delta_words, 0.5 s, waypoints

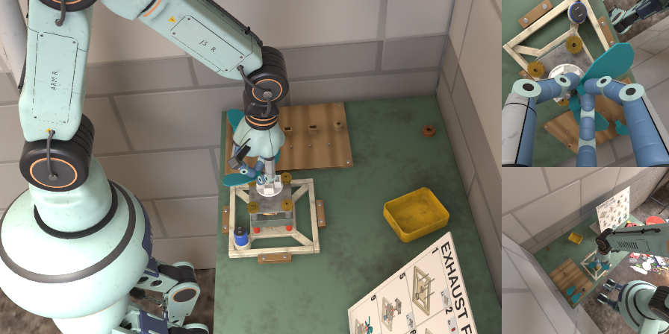R -82 883 721, -16 99 -2, -49 -6 87, 9, tips 0 -17 146, 4 5 143, -10 10 145. Base. Camera 1035, -8 77 64, 99 10 0

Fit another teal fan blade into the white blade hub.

R up 14 open 19t500494501i515506503m491502501 B500500500
